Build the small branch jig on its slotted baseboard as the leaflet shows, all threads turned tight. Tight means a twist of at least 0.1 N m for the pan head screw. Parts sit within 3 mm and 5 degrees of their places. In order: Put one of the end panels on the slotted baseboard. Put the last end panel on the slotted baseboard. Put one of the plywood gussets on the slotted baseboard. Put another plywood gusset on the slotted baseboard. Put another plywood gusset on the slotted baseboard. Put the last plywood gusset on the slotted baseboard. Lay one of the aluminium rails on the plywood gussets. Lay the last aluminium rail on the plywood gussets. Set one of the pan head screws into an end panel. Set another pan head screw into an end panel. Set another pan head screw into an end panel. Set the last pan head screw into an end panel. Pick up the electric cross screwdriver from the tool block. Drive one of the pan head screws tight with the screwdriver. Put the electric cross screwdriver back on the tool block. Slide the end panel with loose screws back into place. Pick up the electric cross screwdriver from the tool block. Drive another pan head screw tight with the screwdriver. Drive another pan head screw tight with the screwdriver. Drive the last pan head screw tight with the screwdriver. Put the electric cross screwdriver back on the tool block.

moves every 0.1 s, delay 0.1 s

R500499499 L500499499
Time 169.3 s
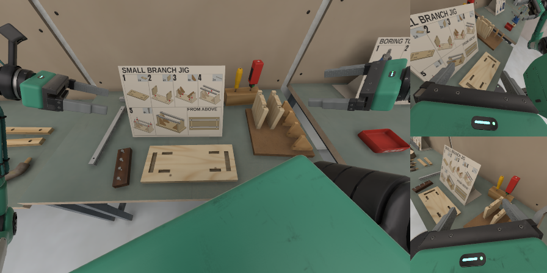C552 R576551336436545562560479577110e645597252 L437557328580553529545479413110e367598257

R500498499 L500498499
R499494498e500495500 L499495499e500495500
R499489498e500490500 L499490498e500490499
R500484498e500485500 L499484498e500485499
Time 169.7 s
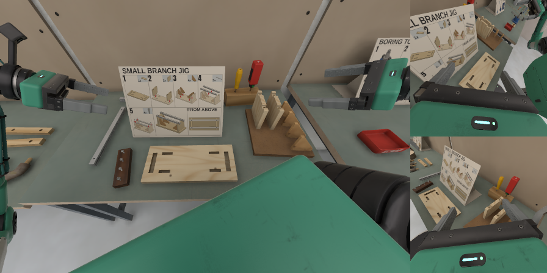C552 R576551336436545562560479577110e645598252 L437557328580553529545479413110e367599257

R500481498e500481500 L500480498e500482500
R500476499e502476502 L500476499e500478501
R499472499e503473504 L500472499e500475503
R500473499e502474503 L500473499e500476502
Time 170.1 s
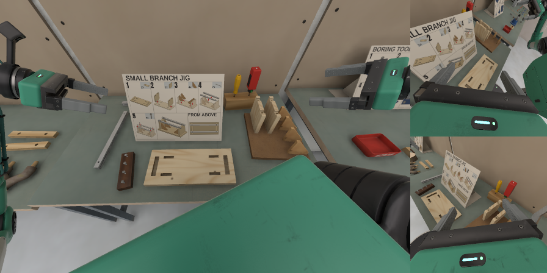C552 R576550336436545562560479577110e645598253 L437556328580553529545479413110e367599258

R500476499e501477501 L500476498e500477500
R500478498e500479500 L499479498e500480499
R499478498e500479500 L499478498e500479500
R499477499e500478500 L500477499e500478500
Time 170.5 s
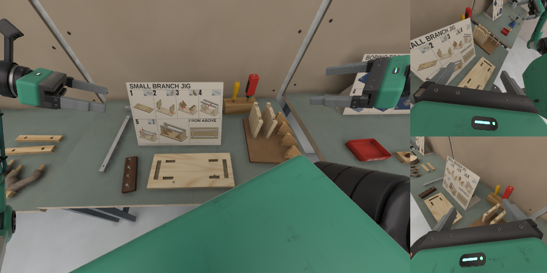C552 R576550336436545562560479577110e646597253 L437555328580553529545479413110e367598258

R500477499e500477500 L500477499e500478500
R500476498e501477501 L500477499e500478500
R500478498e500478500 L499478498e500479500
R500478499e500478500 L499478498e500479500
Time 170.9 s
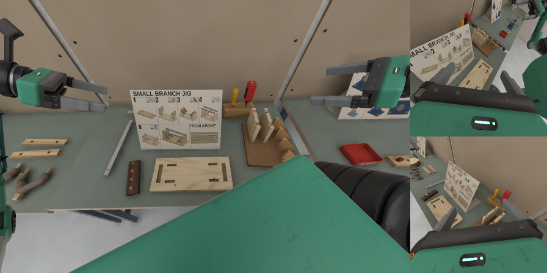C552 R576549336436545562560479577110e646597253 L437555328580553529545479413110e367598258

R500477499e500477501 L500477499e500478500
R499476498e501477501 L500477499e500478501
R499478498e500479500 L500478498e500480500
R500479498e500479500 L499479498e500480500
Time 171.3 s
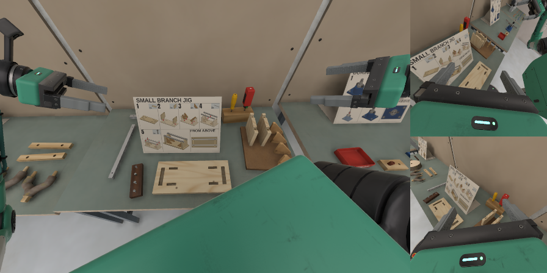C552 R576549336436545562560479577110e646597253 L437555328580553529545479413110e367598258

R500479499e500479500 L499479498e500480500
R500479499e500479500 L500479499e500480500
R499479498e500479500 L500479499e500480500
R499478498e500479501 L500479499e500480500
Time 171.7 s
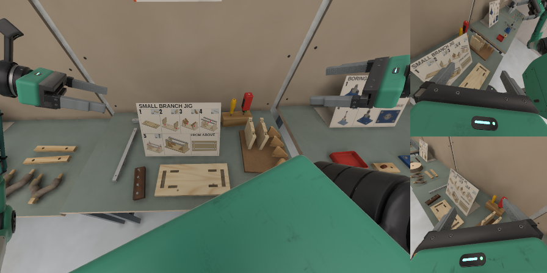C552 R577550336436545562560479577110e646597253 L437555328580553529545479413110e367598258

R500477498e500478501 L499477498e500479500
R500478498e500478500 L499478498e500479500
R500480498e500479499 L500480498e500480499
R499483499e498482498 L500484498e501483498
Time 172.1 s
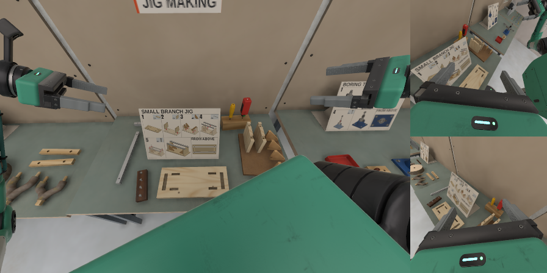C552 R577550336436545562560479577110e646597253 L437555328580553529545479413110e367598258

R499488499e498487497 L500488498e501487497
R499493498e499493498 L499493499
R500497498
hold
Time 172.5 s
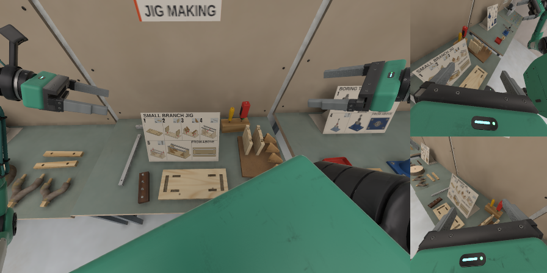C552 R576552336436545562560479577110e645598252 L437557328580553529545479413110e367599257

hold
hold
hold
B500501496
L500499498 B499505485
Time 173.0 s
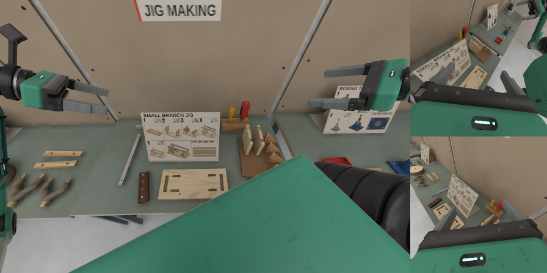C552 R577551336436545562560479577110e645597252 L437557328580553529545479413110e367598257

B498510469
B497515454
B496519442
B495522434
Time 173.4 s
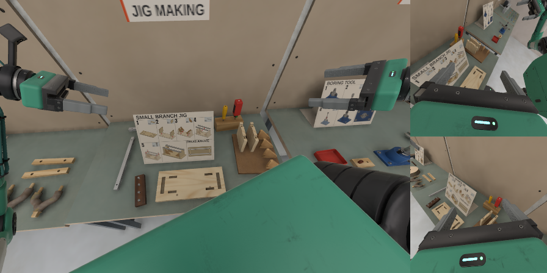C552 R576551336436545562560479577110e645597252 L437557328580553529545479413110e367598256

B495524429
B496523429
B496522433
B496519441
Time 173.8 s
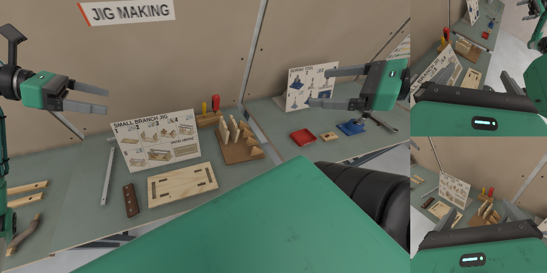C552 R576551336436545562560479577110e645597253 L437557328580553529545479413110e367598257

B497515452
B498510468
B499505484
hold
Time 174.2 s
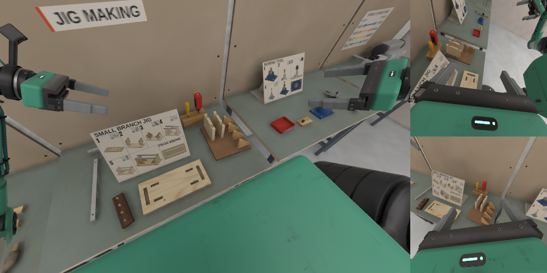C552 R577551336436545562560479577110e645597253 L437557328580553529545479413110e367598258

hold
hold
hold
hold
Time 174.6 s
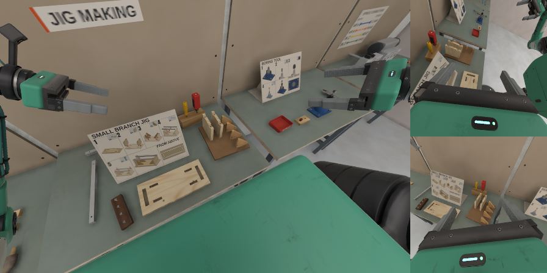C552 R576551336436545562560479577110e645597252 L437557328580553529545479413110e367598257

hold
hold
hold
B498499503
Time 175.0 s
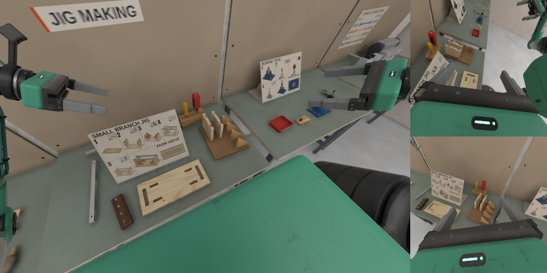C552 R577551336436545562560479577110e645597252 L437557328580553529545479413110e367598257

B490496513
B478490529
B466484546
B457479559
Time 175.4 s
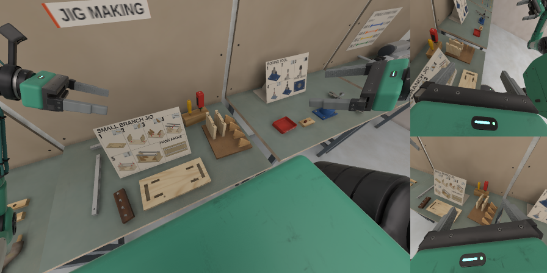C552 R577551335436546562560479577110e645597249 L437557328580553529545479413110e368598259

B452476565
B451475568
B453476565
B459480557
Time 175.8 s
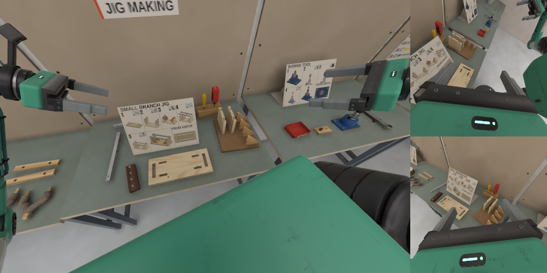C552 R577551336436545562560479577110e643598251 L437557328580553529545480413110e366598263

B468485544
B480491528
B492496512
hold
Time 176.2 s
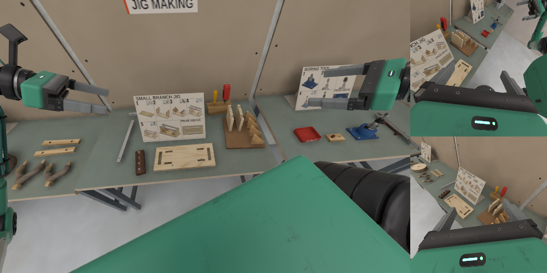C552 R576551336436545562560479577110e644597253 L436557329580553529545480413110e366599259

hold
hold
hold
L501498496
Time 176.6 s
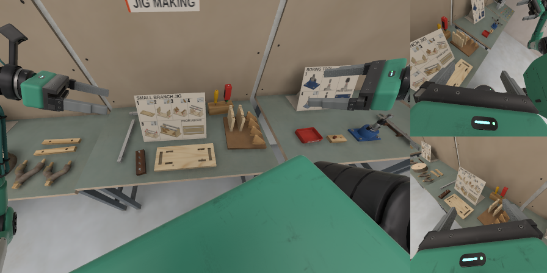C552 R577551336436545562560479577110e645597252 L437557328580553529545479413110e368598257

R500502498 L500502498
R498509500e501508501 L499509500e500509500
R498517500e501517502 L499517499e500518501
R500523499e500523500 L499524499e500524500
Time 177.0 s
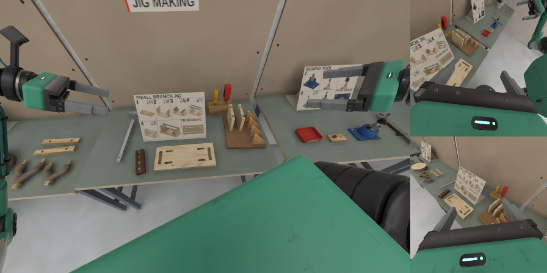C552 R576552336436545562560479577110e645596252 L437558329580553529545479413110e367597257

R501525498e499524497 L500525498e501525498
R500524497e499523498 L500524498e501524499
R499521498e500521501 L500521498e500522500
R499520499e501520501 L500521499e500521500
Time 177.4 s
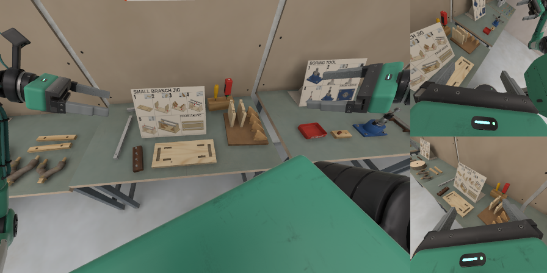C552 R576553336436545562560479577110e644597251 L437559328580553529545479413110e367598256

R500520499e501520501 L500520499e500521500
R500518498e502519503 L499518498e500520502
R500512498e503515507 L499512498e500516504
hold
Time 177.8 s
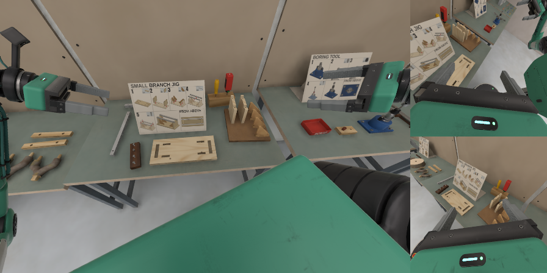C552 R576552336436545562560479577110e644597251 L437558328580553529545479413110e367598256

hold
L500499498
hold
hold
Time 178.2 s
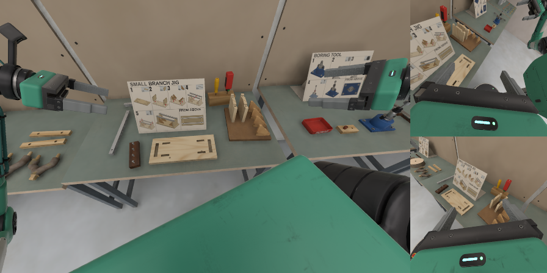C552 R576551336436545562560479577110e645597252 L437557328580553529545479413110e367598257

R492512519492506502487
R485525539483512503476e517464519
R482534547479517501500e520453531
R484537545479521499485e517451540
